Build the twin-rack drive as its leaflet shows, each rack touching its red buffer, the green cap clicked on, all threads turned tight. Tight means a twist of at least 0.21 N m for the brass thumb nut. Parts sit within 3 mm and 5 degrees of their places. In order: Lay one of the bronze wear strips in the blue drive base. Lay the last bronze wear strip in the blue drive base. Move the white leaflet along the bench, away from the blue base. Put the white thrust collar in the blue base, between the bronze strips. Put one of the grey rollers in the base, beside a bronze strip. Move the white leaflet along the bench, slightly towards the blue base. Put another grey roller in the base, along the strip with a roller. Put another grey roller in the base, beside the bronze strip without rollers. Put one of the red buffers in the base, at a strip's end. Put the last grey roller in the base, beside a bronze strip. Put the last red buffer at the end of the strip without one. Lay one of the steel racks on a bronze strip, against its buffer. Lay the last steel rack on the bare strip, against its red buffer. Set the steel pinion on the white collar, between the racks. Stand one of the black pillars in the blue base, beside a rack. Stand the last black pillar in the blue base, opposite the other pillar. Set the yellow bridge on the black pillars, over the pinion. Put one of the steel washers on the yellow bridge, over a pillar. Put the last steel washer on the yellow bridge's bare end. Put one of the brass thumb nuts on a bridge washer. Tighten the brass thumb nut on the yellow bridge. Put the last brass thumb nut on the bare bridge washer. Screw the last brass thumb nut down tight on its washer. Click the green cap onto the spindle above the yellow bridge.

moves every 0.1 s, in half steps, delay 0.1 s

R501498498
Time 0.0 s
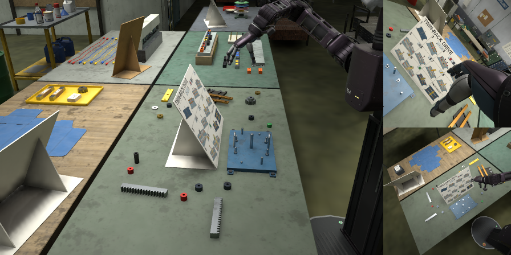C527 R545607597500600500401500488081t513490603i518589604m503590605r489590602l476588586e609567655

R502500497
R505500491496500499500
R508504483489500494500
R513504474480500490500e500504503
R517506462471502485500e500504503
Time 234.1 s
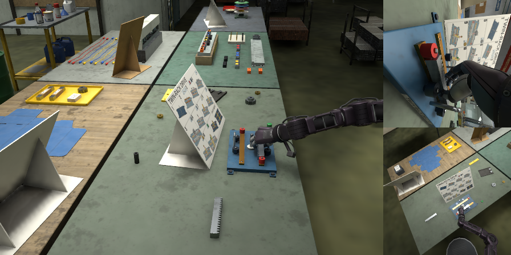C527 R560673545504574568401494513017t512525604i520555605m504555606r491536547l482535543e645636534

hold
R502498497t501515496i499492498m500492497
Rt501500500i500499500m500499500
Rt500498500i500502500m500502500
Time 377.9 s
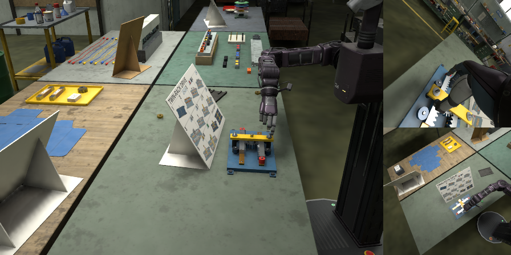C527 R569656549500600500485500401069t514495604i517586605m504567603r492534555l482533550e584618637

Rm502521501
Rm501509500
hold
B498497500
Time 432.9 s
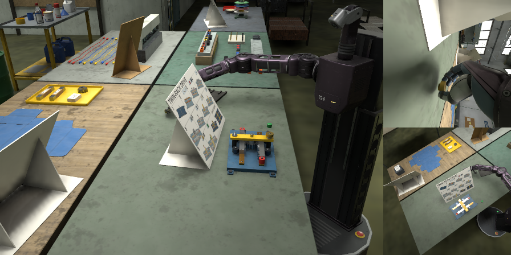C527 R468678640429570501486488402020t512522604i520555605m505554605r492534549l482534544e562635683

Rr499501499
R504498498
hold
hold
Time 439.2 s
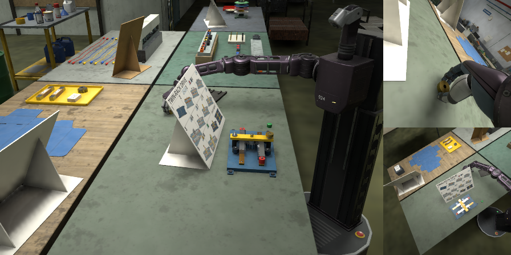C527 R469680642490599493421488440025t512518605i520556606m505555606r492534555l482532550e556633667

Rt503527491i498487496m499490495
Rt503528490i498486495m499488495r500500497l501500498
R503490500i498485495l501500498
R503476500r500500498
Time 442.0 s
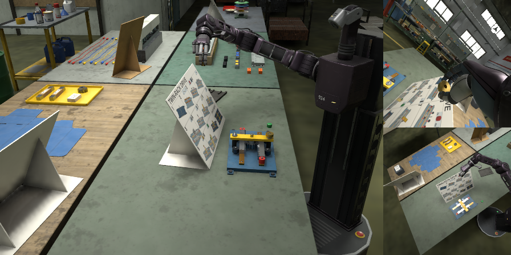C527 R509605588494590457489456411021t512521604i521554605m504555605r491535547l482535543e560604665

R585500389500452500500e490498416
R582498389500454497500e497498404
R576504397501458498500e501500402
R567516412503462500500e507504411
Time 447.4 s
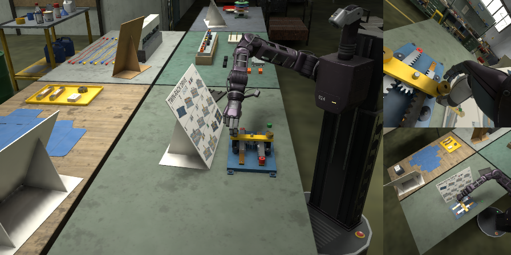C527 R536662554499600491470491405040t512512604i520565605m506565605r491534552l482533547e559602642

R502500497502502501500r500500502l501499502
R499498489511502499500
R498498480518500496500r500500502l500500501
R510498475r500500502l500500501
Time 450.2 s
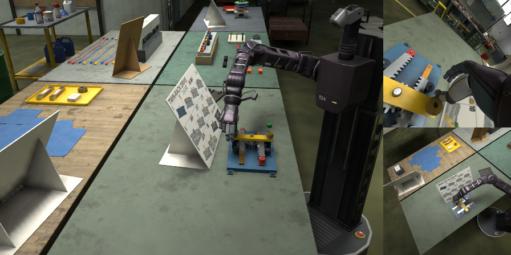C527 R531662545500600500469500405028t519524603i520565605m506565605r491534555l482533550e559608630

R510504539t488489501
R525504530t491483502e501480528
R537502514t498481502
R539500495t502486501
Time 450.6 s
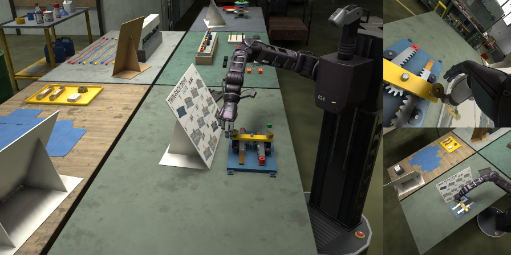C527 R534662551500600500469500405040t505513604i520565605m506565605r491534555l482533550e559604636

R532498482t505493500
R518500484t505498500
R508500493t505503501
Rt504506501
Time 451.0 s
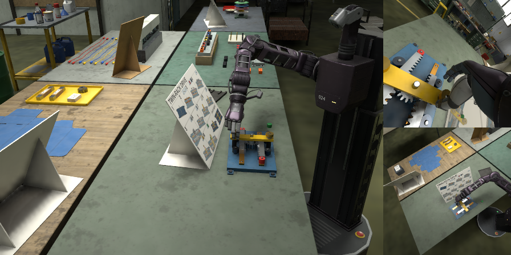C527 R538662549500600500469500405048t510505604i520565605m506565605r491534555l482533550e560603634

Rt503507501
Rt502507500
R502498491t501506500
R500498480t500505499
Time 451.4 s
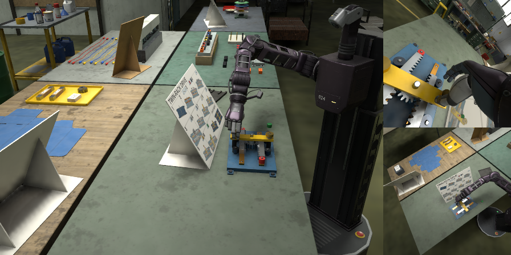C527 R538662549500600500469500405042t515511605i520565605m506565605r491534555l482533550e560603634

R494500472t499505499
R484500472t498506499
R474500482t496507499
R467500497
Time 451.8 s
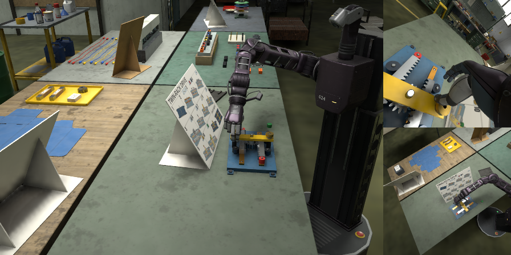C527 R535662544501600500469500405038t518515604i520565605m506565605r491534555l482533550e560606629

R469500514t493503500
R476502527t492499500
R490502535t493495501
R506502538t495491501e497486533
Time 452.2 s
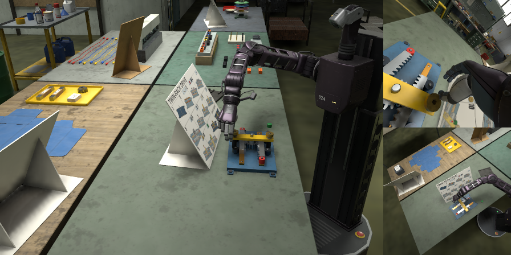C527 R530662547500600500469500405030t511523603i520565605m506565605r491534555l482533550e559608631

R522502530t498488501
R533500516t501488501
R537498501t504491501
R534498486t505495501
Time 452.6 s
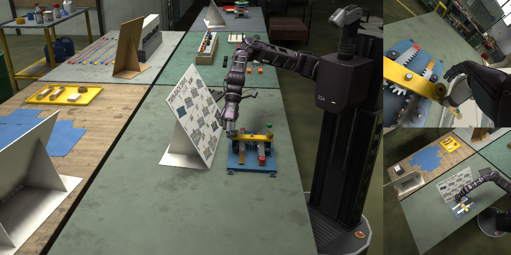C527 R535662551500600500469500405043t508509604i520565605m506565605r491534555l482533550e559604636

R524500476t505499501
R512500469t505502500
R496500469t503504500
R483498474t501507500
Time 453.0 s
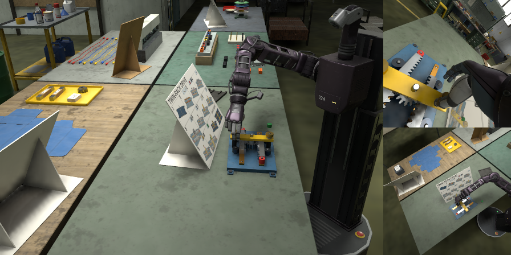C527 R537662546500600500469500405049t515504605i520565605m506565605r491534555l482533550e560605631

R474500482t499509500
R467500497t496511499
R467500512t493509499
R473502527
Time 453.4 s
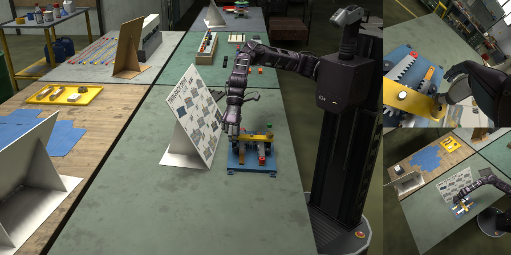C527 R533662544501600500469500405034t521518604i520565605m506565605r491534555l482533550e560608629

R487502536t490498500
R505504539t490493501e496486535
R520502533t492488502
R534502522t497484502
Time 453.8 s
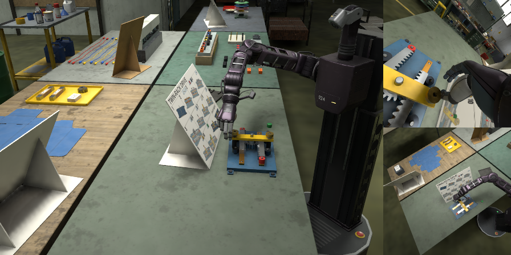C527 R531662549500600500469500405028t508525602i520565605m506565605r491534555l482533550e559607633

R534502514t502485502
R526500515t505490501
R513498516t506496501
Rt504503500
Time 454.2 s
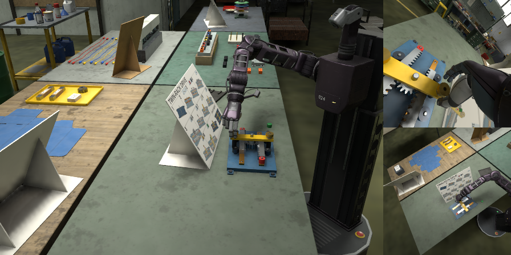C527 R536662553500600500469500405045t509508605i520565605m506565605r491534555l482533550e559603638

Rt503505500
R503500500
hold
R504500498
R500498490
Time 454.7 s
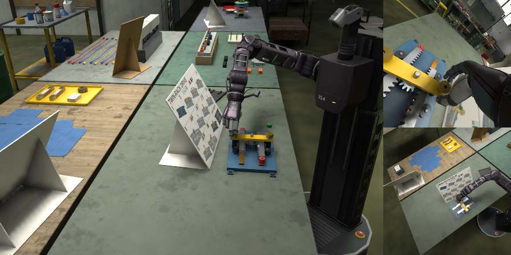C527 R536663554500600500469500405040t512512605i520565605m506565605r491534555l482533550e559603639

R499498482
R507500475
R517498475
R516498470t501504500
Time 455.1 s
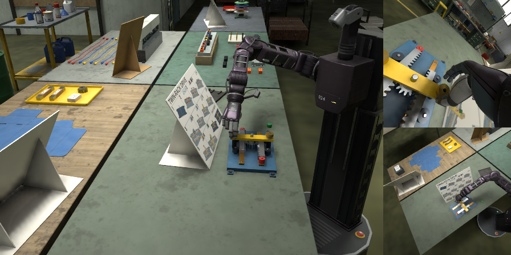C527 R536663551500600500469501405043t512509605i520565605m506565605r491534555l482533550e559604636

R506498467t501505500
R490500467t501507499
R476500476t499509499
R469500491t497509499
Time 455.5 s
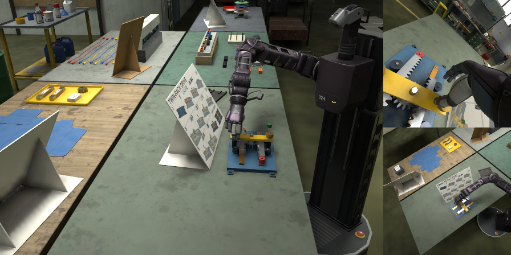C527 R537663544500600500469500405043t517510604i520565605m506565605r491534555l482533550e560606629

R465500506t494507500
R473500522t492502500e496504512
R482502532t492498500
R497502536t493494500
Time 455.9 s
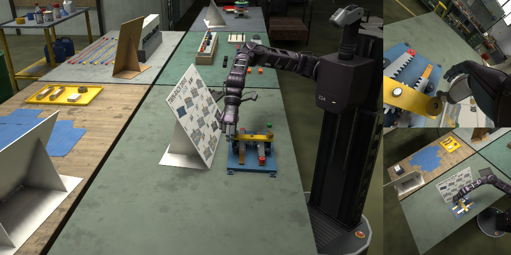C527 R532662545501600500469500405031t515522604i520565605m506565605r491534555l482533550e560608629

R513502536t496490501
R527500527t499487502
R537500514t502488502
R539500495t505491501
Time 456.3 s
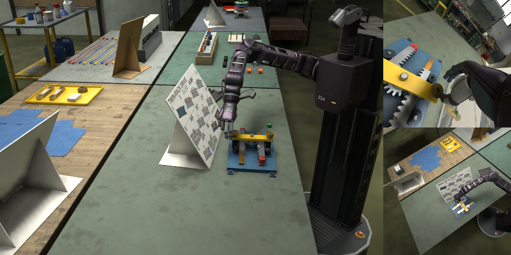C527 R533663551500600500469500405038t506515604i520565605m506565605r491534555l482533550e559605636

R535500479t506496500
R520498468t505501500
R504498465t503504500
R488500467t501506500
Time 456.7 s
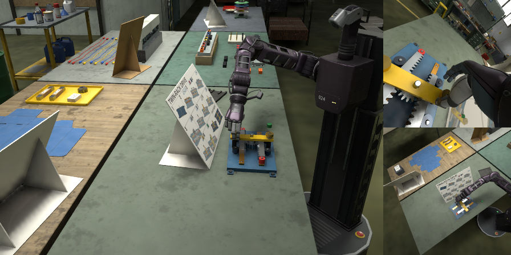C527 R538663547500600500469500405045t513508605i520565605m506565605r491534555l482533550e560605632

R476500476t499505500
R466500491t497506500
R464500507t494506499e497510498
R469500524t491503499
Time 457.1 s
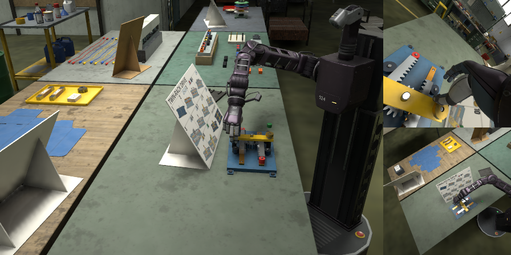C527 R534663543501600500469500405038t518515605i520565605m506565605r491534555l482533550e560608628

R480502535t491498500
R498502542t493494500
R515502540t496491501
R530500526t499490501
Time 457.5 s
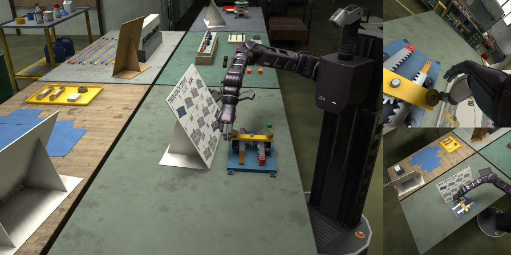C527 R530663549500600500469500405033t508520603i520565605m506565605r491534555l482533550e559607634

R538498510t501492501
R537498491t503495501
R533500478t504499500
R520498468t504503500
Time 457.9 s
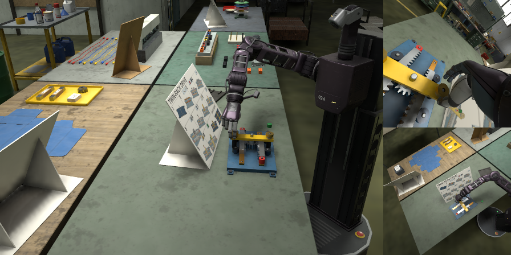C527 R537663550500600500469500405044t509508605i520565605m506565605r491534555l482533550e560604635

R506498464t503504500
R488498467t502506500
R476500476t500506500
R466502491t498506500
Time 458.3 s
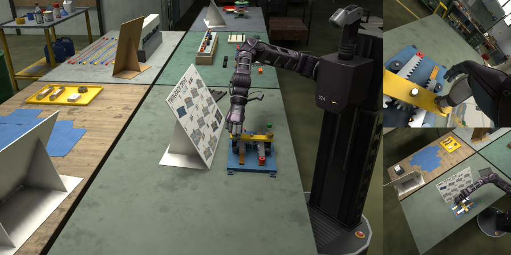C527 R538663545500600500469500405043t515510605i520565605m506565605r491534555l482533550e560606630

R464502507t496504500
R469502524t494502499e493508515
R480502535t492498500e493496528
R496502540t491494500
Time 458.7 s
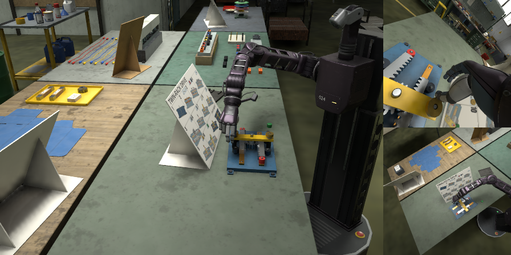C527 R531663544501600500469500405032t518520604i520565605m506565605r491534555l482533550e560609629

R513502541t491488501
R529502531t496486501
R538500517t500486501
R531498509t503492500
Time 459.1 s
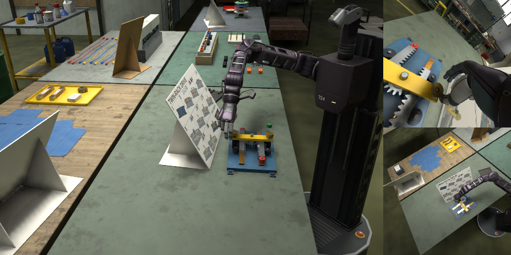C527 R533663552500600500469500405040t507513604i520565605m506565605r491534555l482533550e559605637

R519498512t504500500
Rt504504500
hold
hold
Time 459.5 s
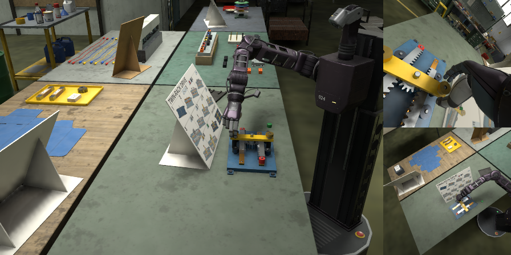C527 R536663554500600500469500405042t511511604i520565605m506565605r491534555l482533550e559604639

R503500500
hold
R503500500500496500500
R503498500500490500500
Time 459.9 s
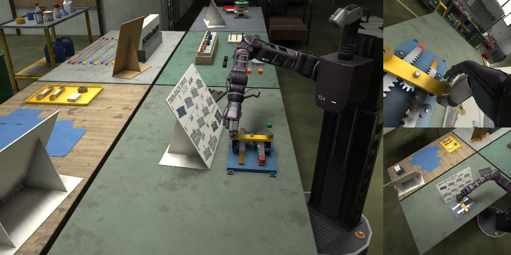C527 R536663554500600500469500405040t512512604i520565605m506565605r491534555l482533550e559604639

R503498500500480500500
R503498500500466500500
R502498501500452500500
R502498501500438500500
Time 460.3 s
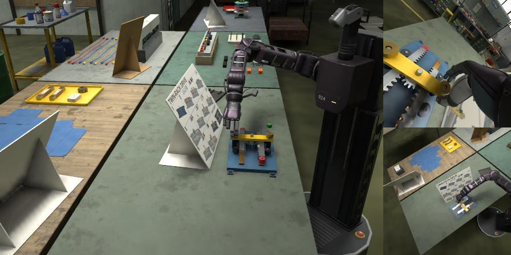C527 R536663554500600500482500402040t512512604i520565605m506565605r491534555l482533550e558608639

R503496500500432500500t501505500i500495500m500495500e496544476
R503498500500432500500
R504496501499446502500i500495500m500495500
R504500501499472502500t500503500i500495500m500495500
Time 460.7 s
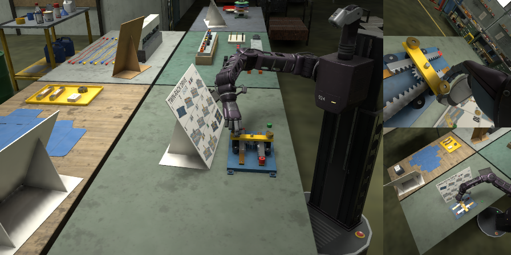C527 R536663554501600500530500405032t513516604i520561605m506561605r491534555l482533550e556618633

R503498500t500503500i500495500m500495500
Rt500503500i500495500m499500500
R503498500500500500500t500503501i500500499
Rt500503501i500501500m500501500
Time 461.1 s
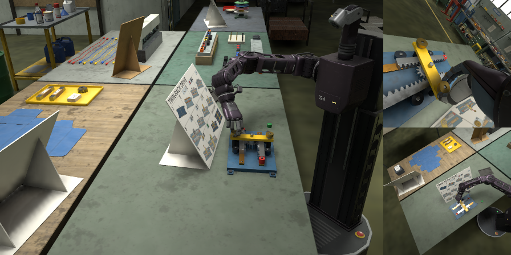C527 R536662554500600500537500407026t513519604i520557606m505559605r491534555l482533550e556619633

R502500501500502500500t500504499i499496499m500497499
R503500500500508500500t501511497i499490498m500492498r500500498l500500498
R503498500502520501500t501513496i499489497l501500498
R501498498502532501500t501516495i499489497m500491497r500500497l501500498
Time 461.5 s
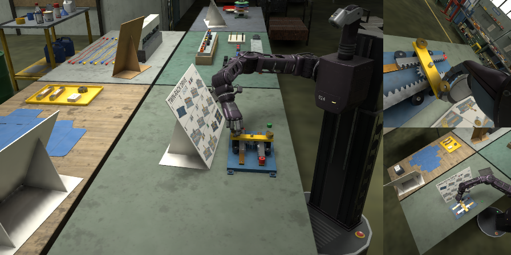C527 R536663554500600500534500406023t513521604i520556605m505558605r491534554l482533549e556618634

R501498498500542500500t503519494i498489497m500490497l501500498
R503498500500548500500t504522493i497488497m499489496r500500498e503464525
R503498500500552500500t505520493m499491496r500500498l500500498
R503498500500552500500r500500498l500500498
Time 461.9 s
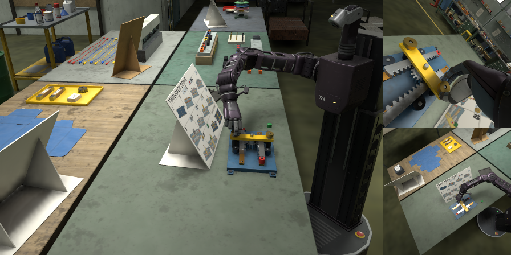C527 R536663554500600500510500401021t510522604i521555605m505556605r492534552l483533547e556615638

R503498500500552500500t507523492i498487496m500490496r500500498
R503498500500552500500t508526490i498485495m500488496r500500498l500501498
R503498500500550500500t509529488i497484494m500487495r500501498
R503498500500548500500i497484494e516462490
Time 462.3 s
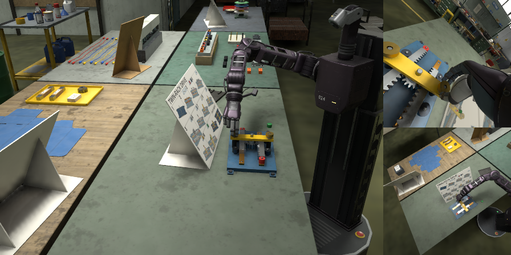C527 R536663554500600500471500404020t508523604i521555605m505556605r492534549l482534544e559603639

R503498500500540500500t511528488r500501499l500501499e509480492
R503498500500530500500t512528488r500501499
R503498500500518500500e501498496
Rt514528488m499486494r500501499
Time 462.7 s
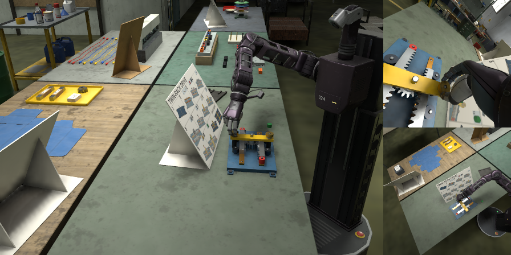C527 R536663554501600499449500414020t507523603i521554605m505556605r492535548l482535543e561601638

hold
R503498500502502501500
Rt515529487
hold
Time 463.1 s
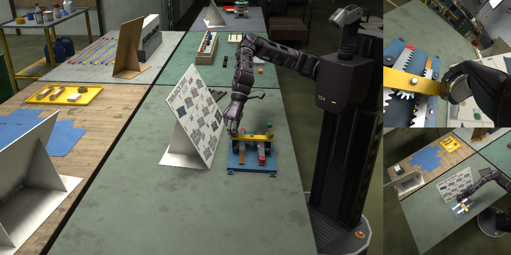C527 R536663554500600500448500415020t508523603i521554605m505556605r492536547l482535543e560601638

R503498500500502500500t515529487i496483493
R503498500500508500500
R504498498500516500500e501500496
R504498498500532500500e502500491
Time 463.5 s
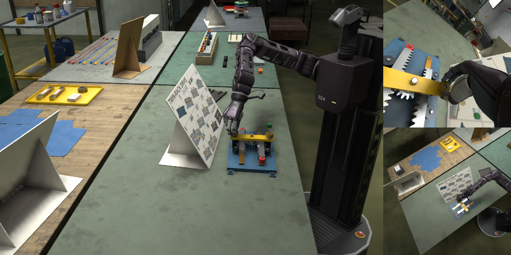C527 R536663554500600500445500416020t509523604i521555605m505556605r492536547l482535543e561600637

R504498498500544500500t515529486
R504498498500550500500
R504498498502550501500t516530486
R504498498502540501500
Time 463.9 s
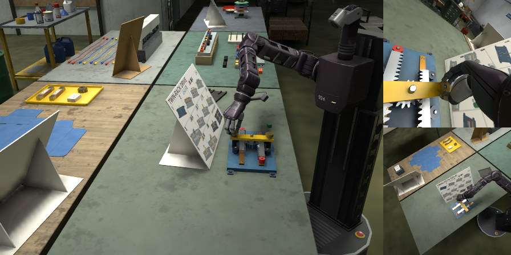C527 R536663554500600500425500434020t509523603i521555605m505556605r492536547l482535543e562599633

R504496498500528500500
R504496498500516500500t518530486
hold
hold
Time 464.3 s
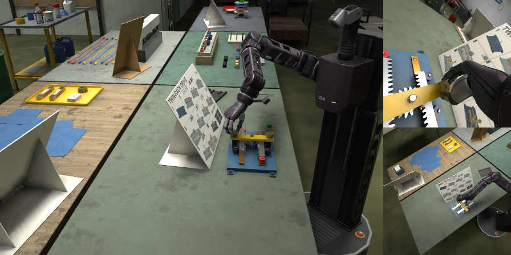C527 R536663554500600500415500447020t508523603i521555605m505556605r492536547l482535543e563598631

Rt512523492i497486495m500490496
Rt506508499i499495499m500496499
Rt500499500i500501500m500501500
Rt501497500i500504500m500503500
Rt502495500i500505500m500505500
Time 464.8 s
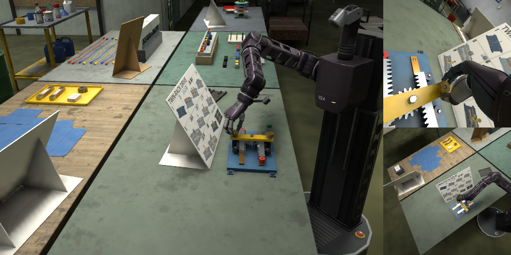C527 R536662554500600500415500448025t506520603i521557605m505558605r492536547l482535543e563598631

Rt504490500i500510500m500510500r500500503l500500501
Rt504492501i499508500m500508500r500499503l500498504
Rt504496501i499504500m500503500r500498506l500499503
R503500500500498500500t502500501r500500503
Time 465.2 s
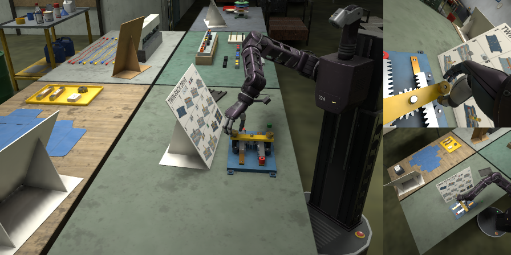C527 R536662554500600500415500448042t511512604i520566605m505567605r492534551l482534546e563598631

R503500500500492500500t501501500r500500503l501499503
R503500500500484500500t501501500
R503500500500468500500r500500502
R503498500500454500500l500500501
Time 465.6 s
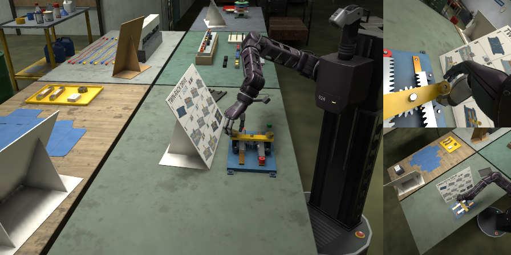C527 R536663553500600500421500439040t512513604i520565605m505566605r492534554l482533549e562599633

R502498501500436500500r500500501l500500501
R502498501500422500500r500499501
R502500501500414500500
R502500501500410500500
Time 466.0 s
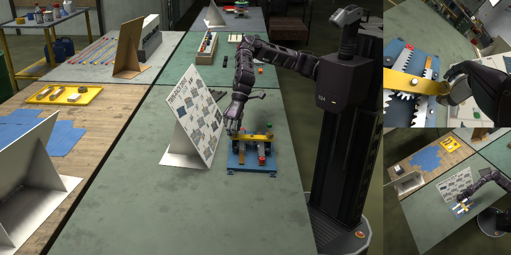C527 R536662554500600501459501409040t512513604i520565605m505566605r492534555l482533550e558607640

R500498500500410500500
R500498500500414500500t500505500i500495500m500495500
R503500500497418500500
R504500501497426500500t500505500i500495500m500495500
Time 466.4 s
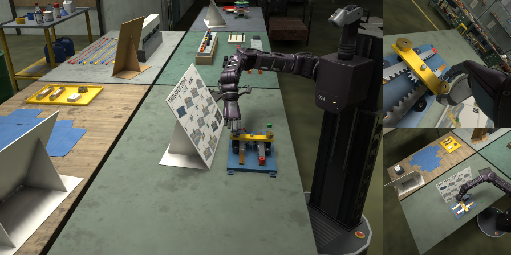C527 R536662554501600500517500401033t513516604i520562605m505562605r492534555l482533550e555619637

R504500501499452502500t500504500i500495500m500495500
Rt500504500i500495500m500495500
Rt500504500i500495500m500495500
Rt500504500i500500499m500501500
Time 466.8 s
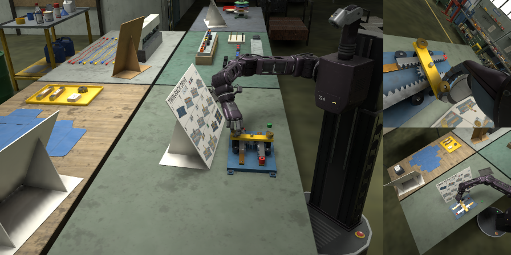C527 R536662554500600500538500407025t513520605i520557606m505558606r492534555l482533550e556622633

Rt500506499i499496499m500497499
Rt502518494i499490497m500490496r500500498l500501498
R501498498500506500500t503528489i498484495m500484494l501500498e500490503
R501498498500514500500t503529487i498483494m500483493r500500497l501500498
R501498498500528500500t503530487m499483493l501500498
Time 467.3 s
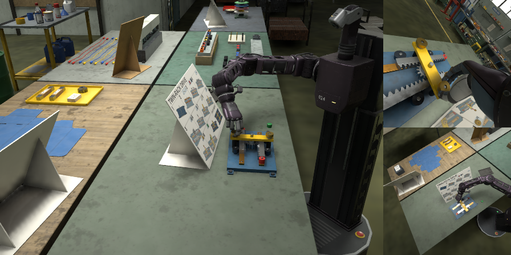C527 R536663554500600500534500406021t512523604i521555605m506557605r492534553l483533548e556621634

R501498498500540500500t504530487r500500498l500500498
R501498498500548500500i496485495r500500498l500500498
R501498498500552500500t507530487i496485495r500500498l500500498
R501498498500554500500e505460519
